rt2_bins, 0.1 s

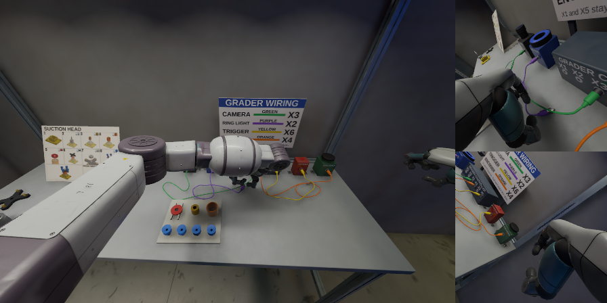R 633 -691 1099, 42 -11 -90, 82 48 32, 17, tips 24 32 133, 25 84 135, 9 55 93. L 702 -52 929, 3 2 -100, -22 -98 -2, 16, tips 24 -33 133, 26 -84 136, 9 -54 93. Base. Camera 186 2 1493, 82 3 -57, 4 -100 0

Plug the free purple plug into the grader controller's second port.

0 128 128 128 128 128 128 218 128 128 128 128 128 128 128 128 128 128 128 124 128 128 129 220 128 128 128 128 128 128 128 128 128 128 128 128
